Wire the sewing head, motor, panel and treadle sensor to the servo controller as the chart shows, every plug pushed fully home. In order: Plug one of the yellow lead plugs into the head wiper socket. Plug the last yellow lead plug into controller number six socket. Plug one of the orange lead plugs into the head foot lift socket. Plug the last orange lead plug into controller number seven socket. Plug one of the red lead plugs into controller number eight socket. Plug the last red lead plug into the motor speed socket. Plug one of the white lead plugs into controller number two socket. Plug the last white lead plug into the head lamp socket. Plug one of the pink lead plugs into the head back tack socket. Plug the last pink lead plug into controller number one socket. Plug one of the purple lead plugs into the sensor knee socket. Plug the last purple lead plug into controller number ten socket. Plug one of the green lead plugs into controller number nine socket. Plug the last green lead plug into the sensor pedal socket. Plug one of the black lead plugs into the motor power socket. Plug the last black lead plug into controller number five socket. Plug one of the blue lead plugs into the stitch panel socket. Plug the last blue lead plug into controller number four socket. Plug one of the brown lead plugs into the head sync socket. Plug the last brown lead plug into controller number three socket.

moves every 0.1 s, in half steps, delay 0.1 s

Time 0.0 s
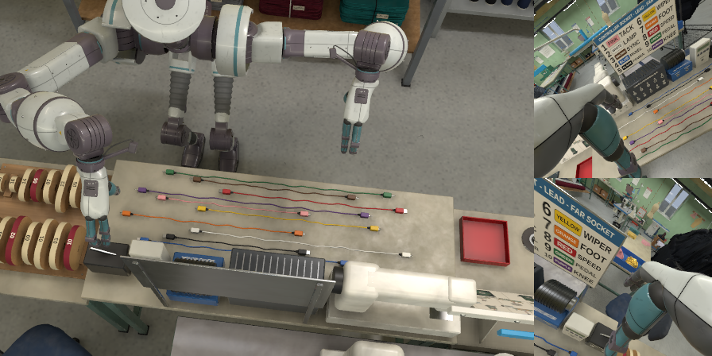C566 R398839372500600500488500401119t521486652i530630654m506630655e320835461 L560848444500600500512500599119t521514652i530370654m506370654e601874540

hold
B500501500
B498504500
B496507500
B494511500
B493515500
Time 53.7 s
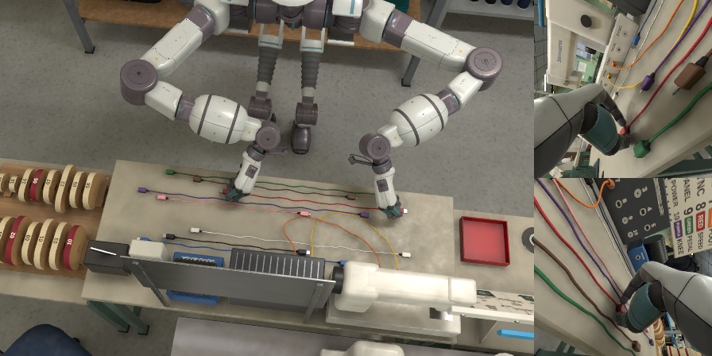C566 R470938434442582501484490402007t520539653i524578655m509554593e400868496 L613938418556582487508510599008t520462653i524422655m509445592e678873515

hold
Ri500495500 Li500504500
Rt502501500i499500500 Lt502496500i501505500
Rt502503499i500497499m500500499 Lt502498499i500503499
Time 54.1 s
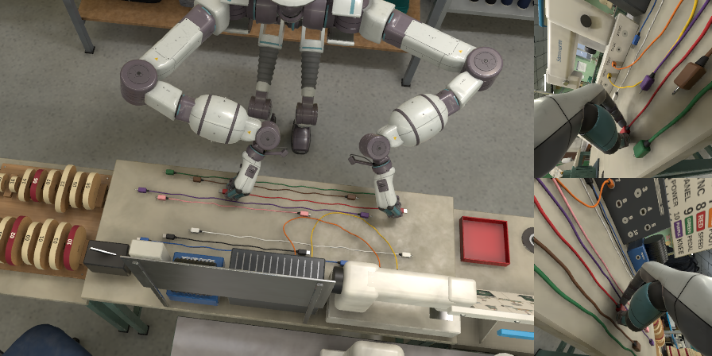C566 R470938434442582501484490402003t519541653i524575655m509554593e400868496 L613938418556582487508510599004t519459653i524426655m509445592e678873515

Rt502506498i501494498m500500497 Lt503495499i501505498m500500497
Rt503509498i502491497m500499496 Lt503491498i501508497m500501496
Rm500500496 Lt503491498
R500494498m500500496 L500494498t503491498m500500496
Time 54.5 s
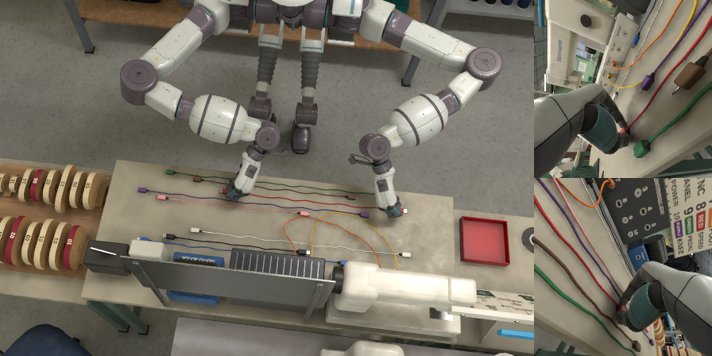C566 R470938434442581501484490402001t520542653i525574654m509554589e400868496 L613938418557581487508510599002t520459653i524427654m509446589e678873515

R502484498m500500496 L498482498i501508498m500500496
R506466499t502507498i500494498m500500496 L494466501t502493498i501506498m500500496
R508456501t501504499i500497499m500500496 L492458503t501496499i500504499m500500496
R506468501t501503499i500498499m500500497 L494468503t501497499i500503499
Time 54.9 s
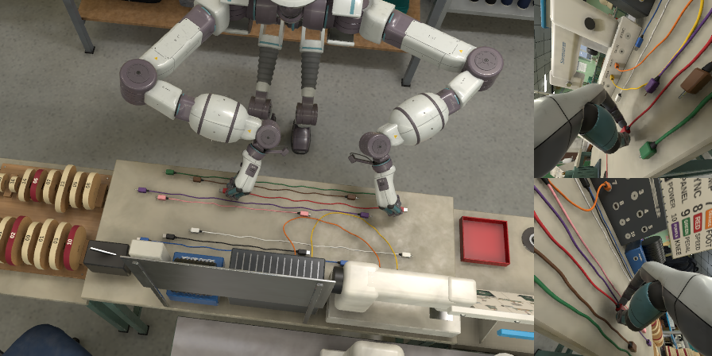C566 R471931434442582500484490402002t520542653i524574654m509554583e400865496 L612931418556582487508510599002t520459653i524427655m509446583e678872515

Rm500501498 Lm500499498
R500502498m500501500 L498500498
Rm500500501 Lm500500501
hold
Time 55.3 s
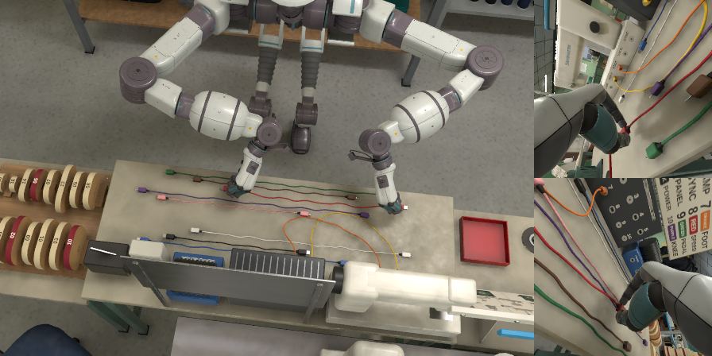C566 R471931433442581501484490402002t521542653i524575654m509555583e400865496 L612931418556581487508510599003t520459653i524426655m509445583e678871515

hold
R498486500500494500500t501505499i501495499e495484507 L488482502500506500500t501494499i501505499
R494472501500488500500i501494499m500501498 L472464502500512500500i501506499m500499498
R488458500500480500500t501506499i501493499m500501497 L452444502500520500500m500499497
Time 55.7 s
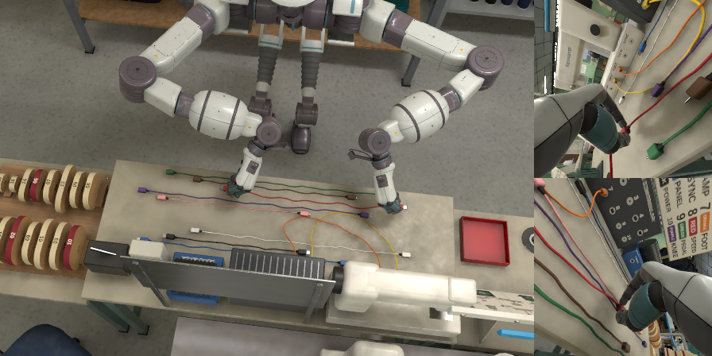C566 R471927433442581497490490401002t521542653i524574655m509555582e399862498 L608926418556581484514510599003t520459653i524426655m509445582e678870515

R482456498500472500500t501505499i501494499 L436440502500526500500t501493498i501507498e490474487
R479460491500468500500t501507498i501494498m500500498e450478547 L423444498502532500500m500500498
R478468489502464500500t501508498i501492498e445480554 L419456495502536500500t501492498i501507498
R478476485502462500500t501510497i501491497m500500499e447486555 L420466490500538500500m500500499
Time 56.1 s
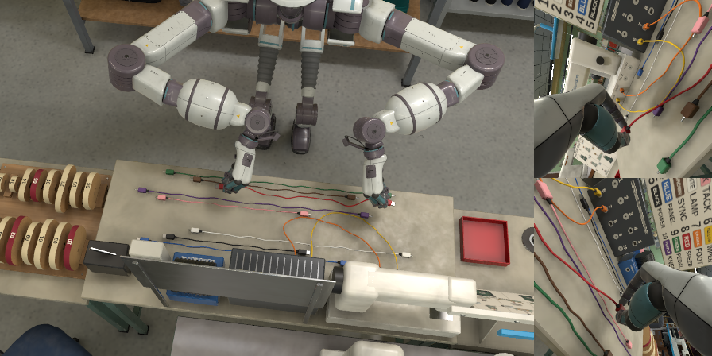C566 R467920431443581486510490401002t520542653i525574655m509555580e389858507 L594916417552581473533509594002t520458653i524427655m509444580e676865512

R478482485502462500500t501511497i501489497e447498555 L424476490500538500500t501491498i501509498m500500499
R478488485500464500500t502513496i502488496e449504557 L424484490502536500500t501489497i501510496
R476490483500464500500t502514496i502487496e451504557 L422490488502536502500t502488497i502512496
R475494481502462500500e451504559 L423492486500538502500t502486496i502513495
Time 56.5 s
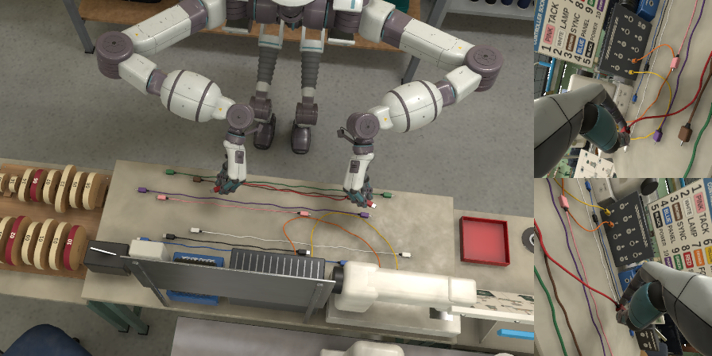C566 R463917427448581473536492407001t520543653i525573655m509555579e379857518 L578912415544581462557508582002t520458653i524427655m509444579e672863507

R475494479502462498500i501487495m500500499 L425492486500538502500t502485495i502514495
R477494479502462498500 L425494486500538502500
R475496479502462500500 L423498484500538500500
R475496475502462500500 L425498480502538500500
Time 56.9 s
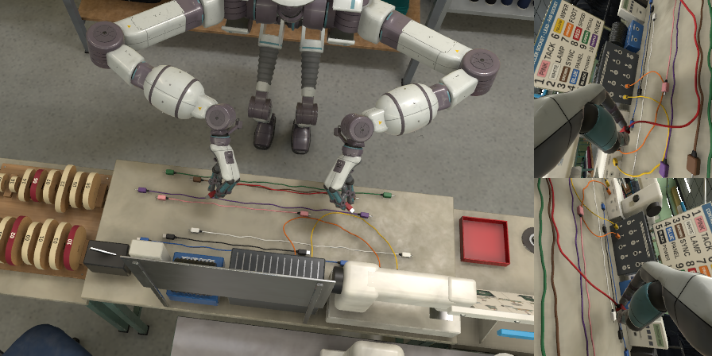C566 R459916423456581461559493420001t520543653i524573654m509555578e371859528 L561910411532581451576508564001t519458653i524427655m509444579e668861502

R474498473502462498500e474502544 L424500478502538502500
R474498471502462498500e480498535 L424500476500536502500e484500484
R474498469500462500500e486496528 L424502476500536502500e465492466
R475500467502462500500e490494519 L424504472502538500500
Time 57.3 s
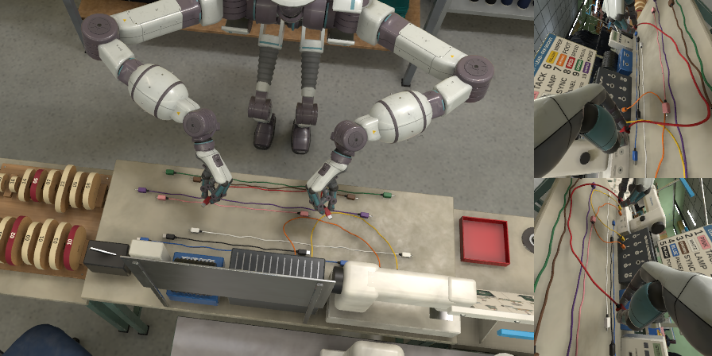C566 R453915416469581450581495441001t520543653i524574654m509555578e367858535 L543910406517582445592507539001t519458652i524427655m509444579e661860495

R473500463502464498500e495492511 L423504466502538500500e475490477
R472500457502464498500e497496506 L422508462500538502500e452496458
R471500451502464500500 L422512458502536502500
R472502441502464500500 L421514450502536500500
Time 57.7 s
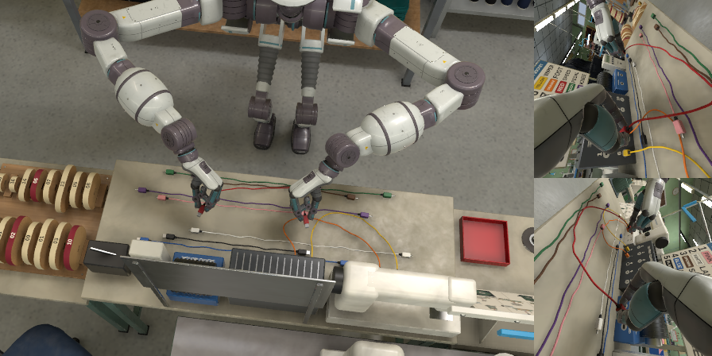C566 R448915407483582445593495463001t520543653i524573654m509555578e367858536 L526912398502582443599507514001t519458652i524427655m509444579e651858486

R471504433500466500500 L422514442500534500500
R475508433500470500500e521534457 L433516436500528502500
R481510436500478500500e524532454 L447516438500522502500
R487508447500486500500e523522461 L467512450500514502500
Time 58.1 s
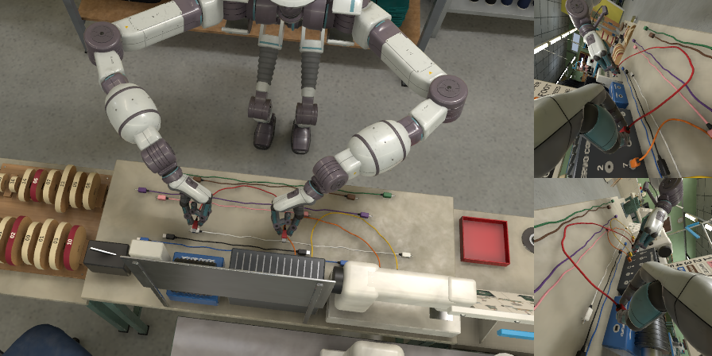C566 R444916394493582443598495480001t520543653i524573654m509555578e371864527 L514914386492582444600507496001t519458652i524427655m509444579e637862476

R493508463 L481510464500508500500
R495500480498498500500 L491502479
Rt503512496i502488496 L497500494t503490497i501510497m500500499
R498498500t502507498i501493498 Lt503492498i501508498
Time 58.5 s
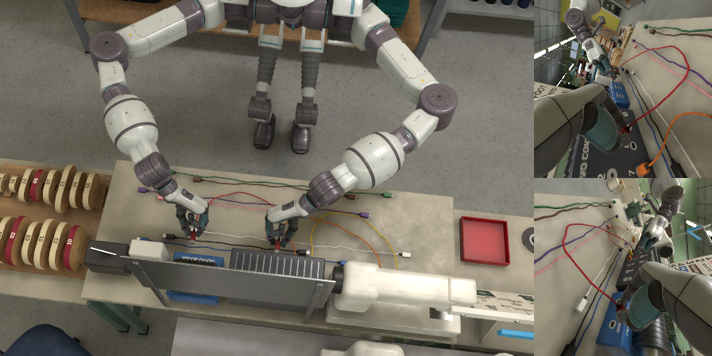C566 R443918389495582443599495484001t520543653i524573654m509555578e374866523 L511915381490583444600507493002t519458653i524427655m509444579e633865473

Rt502505499i501495499 Lt503494499i501506499
Li501506498
hold
Lt501493498
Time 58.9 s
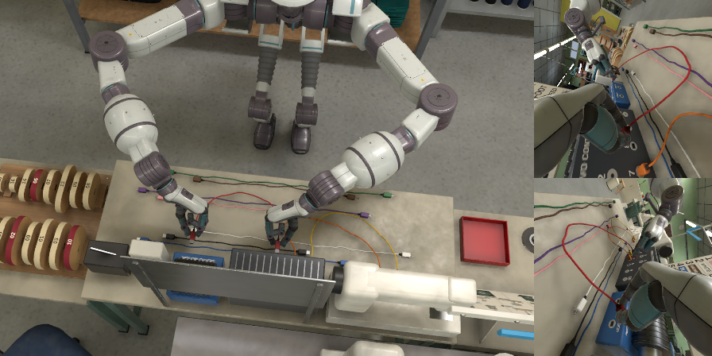C566 R443918389495582443598495483002t520542653i524574655m509555578e374866523 L511916382490582444600507493003t521459653i524427655m509444578e633865473

L500500500
R500504500t501507498i501493498 L500504498t501492498i501507498m500500501
R497524494502500498500t501508498 L503524492501502504500t501491498i501508498
R492546487502502498500t501509498i501491498 L506546485501502506500i501509498e504532499
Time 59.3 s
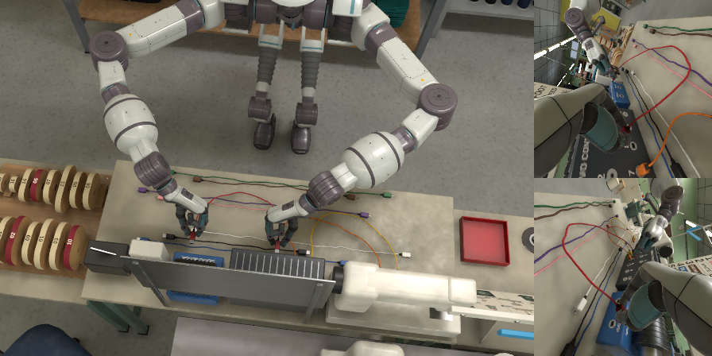C566 R443919389495582443598494483002t520542653i524574655m509555578e374867523 L511917381489582444599508492002t520458653i524426655m509444579e633866473

R490558483502502498500 L510556481501502506500t501491497i501510497e502538498
R490552483499502496500 L506548481501502506500t501492498i501509497e500536498
R492536485 L504534483
R496518484 L500518484m500500499
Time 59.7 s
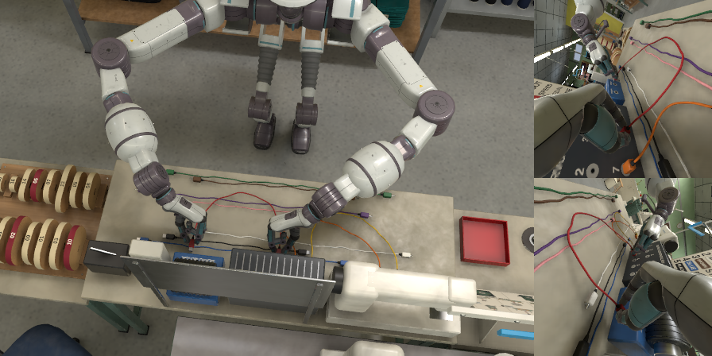C566 R441930385496582444598492482002t520543653i524574655m509555578e375873521 L512927377485582445599512491002t520458653i524427655m509444579e633874472

R501506490 L499506490
hold
hold
R498500500
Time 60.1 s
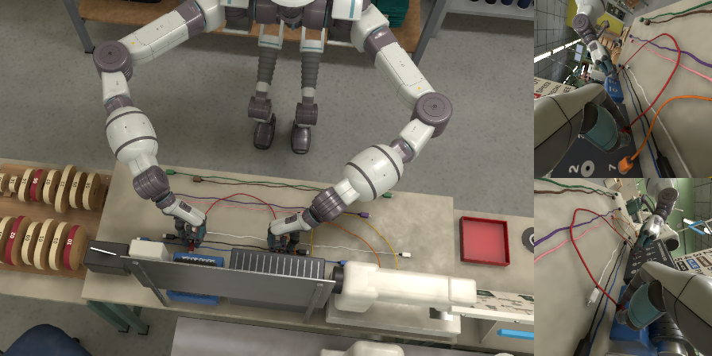C566 R441930384496582443598492482002t520543653i524574655m509555578e376874520 L512928376486582445599512491002t520458653i524427655m509444578e632875472

R498500500
hold
hold
R500500498501498496500 L498500498497494496500
R497498496501498494500 L496500497495490495500
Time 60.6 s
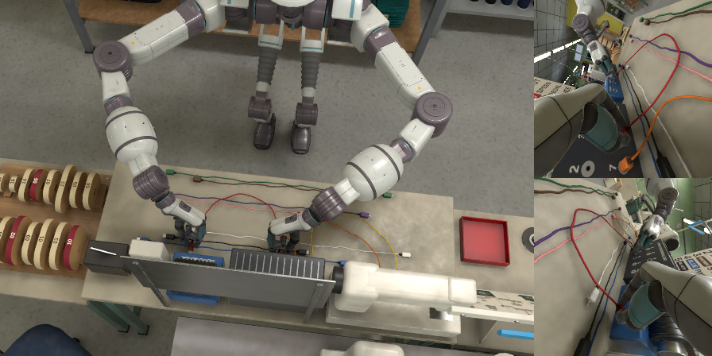C566 R441930384496582443598492482002t520543653i524574655m509555578e376875520 L512928376486582445599511492002t520458653i524427655m509444578e632873472

R497500492501498496500 L495500495t502490497i502509497
R498500488 L499502490i501508498
R500502486 L500502488
R498502488 L500502488t501491498
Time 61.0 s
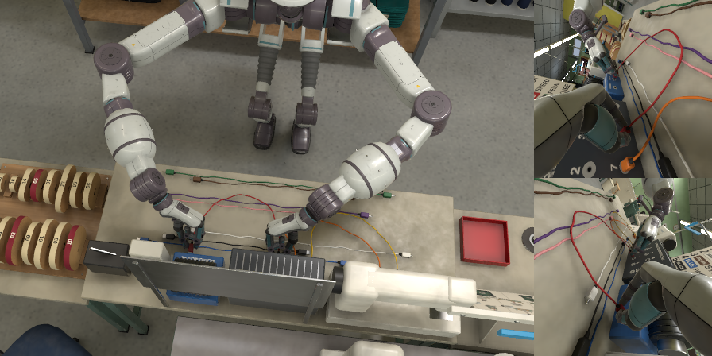C566 R440930382499583444598489483002t520543653i524574655m509555578e377876518 L512928374490581443599509495002t520458653i524426655m509444578e630872471

R499502492t501510497i501491497 Li502510497
Rt501512496i502489496 L499502494t501489497i502512496
Rt501514495i502487495 Lt500487496i502514495
Rt501515495i502485495 Lt500485495i502516495
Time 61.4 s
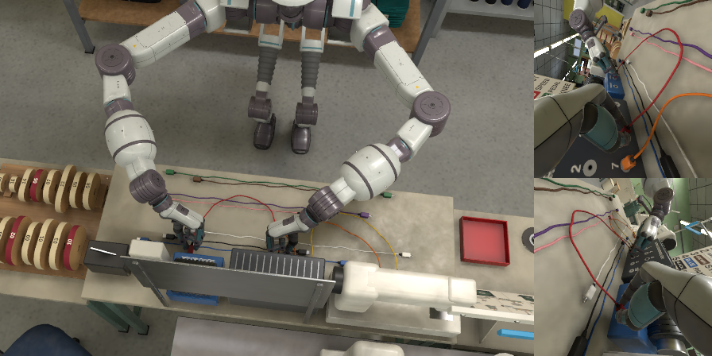C566 R440930382499583444598490483001t521543653i524574655m509555578e377877518 L512928373490581443599509495002t521458653i524427655m509445578e630872471

R499504494t502520493i503481493 L499502494t501480493i503520493m500500501
R498504486t502523492i504477492e509498489 L498502486t502477492i504523491
R497506478i504477491e511502489 L499506478
R497510476500498498500e514506482 L499508476500502500500t502477492
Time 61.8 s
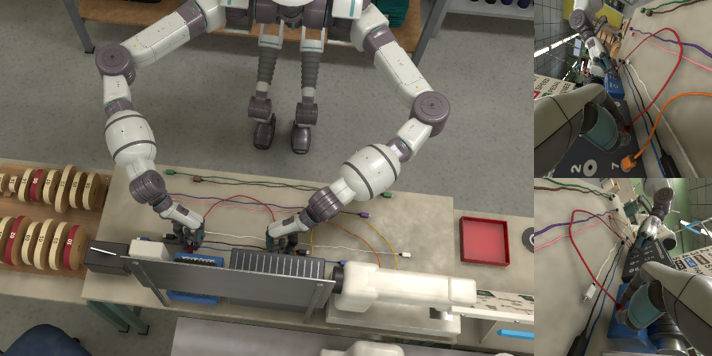C566 R440930381499583444598490483001t521543653i525573655m509555578e378876517 L511928372490581443599509495001t521457653i524427655m509445579e628873470

R495514476 L499512476
R495514476 L499512476
Rt503523492 L499512480500500500500
hold
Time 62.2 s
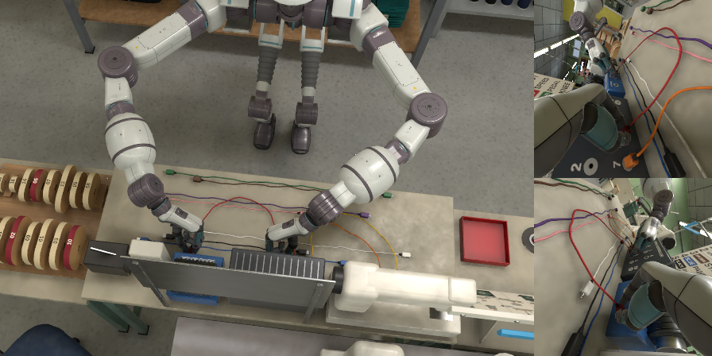C566 R440930379501583444598489484001t521543653i524572654m509555578e379877515 L511928371489582443599509494001t522457653i524428655m509445579e627874470

hold
R499506492t502518494i503483494 L499506492t502482494i503517494
R500502498t500506498i501494498 L500502500t500494498i501506498
R500502500t500499500i499500500 L500502500t500501500i500499500
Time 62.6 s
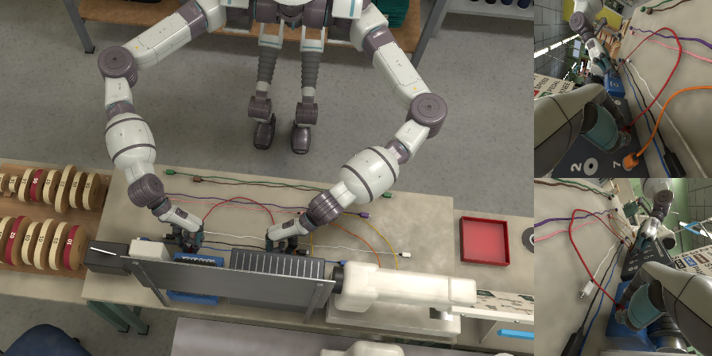C566 R440930379501583444598489484001t522542653i525573654m509555578e379877516 L511928371489581443599509494002t522458653i524428655m509445579e628874470

Ri499501500
R500502498i500501500
R500500500t500500499 L500498500t500501500i500500499e500492500
R501486510t500498500i500502500 L503486510t500503500i499498500e509482505
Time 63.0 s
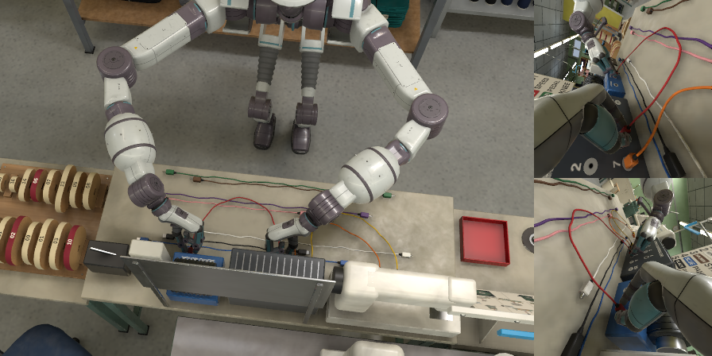C566 R440930379501583444598489484004t521540653i524575655m509555578e378877516 L511928371489581443599509494005t521460653i524426655m509444579e628873470

R501468524 L507468523500498500500i499497500
R502448542500504502500 L520446542500494500500
R504438558500510502500m500499505e466452549 L534434556500490500500m500501503
R507444568500520500500t500499500i500501500e462438562 L554434559500482500500i500499500m500503505
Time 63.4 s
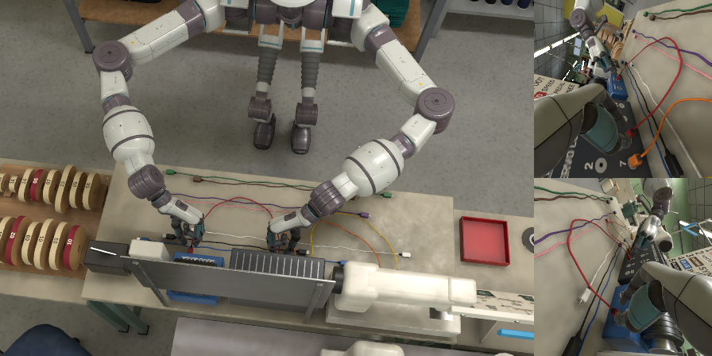C566 R440922387498583444598490481007t521539653i524576655m509555579e374871523 L515919378492581442600509498008t521462653i523423655m509445580e635865474

R509460567500528500500i500502500m500499510 L570448557500472500500m500501509
R511478551500534500500 L582464540500466500500m499499506
R510492531500538500500m500501505 L585482521502462500500m500500504e554480543
R508498517502540500500m500500503e501464510 L587492505502460500500m500500503e545488536
